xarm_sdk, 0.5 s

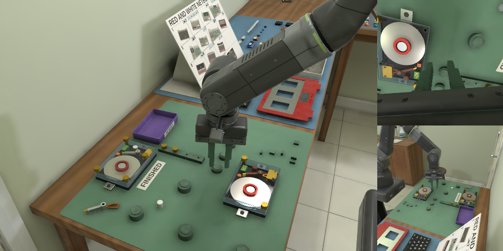R 510 14 77, 0 0 -100, 95 31 1, 25. Base. Camera 320 574 616, 35 -73 -59, -91 -42 -2
arm.set_servo_cartesian([510.3, 14.4, 77.3, 179.7, -0.1, 107.9])
arm.set_gripper_position(194)
base.move(0.0, 0.0, 0.0)

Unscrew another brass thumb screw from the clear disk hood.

arm.set_servo_cartesian([402.4, 56.7, 70.8, 180.0, -0.1, 52.1])
base.move(-0.2, 0.1, 0.0)
